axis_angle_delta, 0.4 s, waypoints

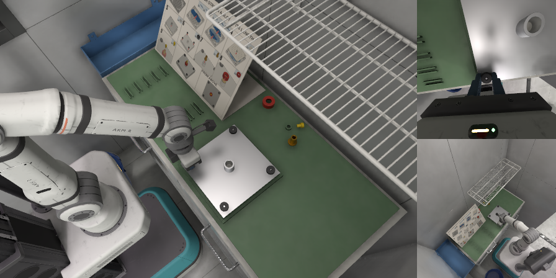R 361 -87 59, 0 0 -100, -8 -100 0, 23. Base. Camera 262 -434 868, 21 41 -89, 80 -60 -9

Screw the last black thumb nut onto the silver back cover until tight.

position: 0.0 -0.1 0.2; rotation: -0.25 -0.24 0.94 0.2; gripper: 3.8
base: 0.0 0.0 0.0
